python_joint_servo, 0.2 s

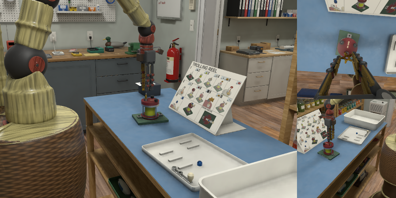R joints -18 19 30 82 0 48 -161, 614 192 184, 0 0 -100, -1 -100 0, 39. Torso joints 269. Camera -143 -969 553, 53 79 -30, 84 -55 2
arm.servo_j([-0.315, 0.334, 0.520, 1.440, -0.003, 0.841, -2.817])
arm.gripper.move(0.039)
torso.move(0.269)

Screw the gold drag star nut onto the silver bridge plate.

arm.servo_j([-0.318, 0.344, 0.523, 1.435, 0.007, 0.834, -2.847])
arm.gripper.move(0.032)
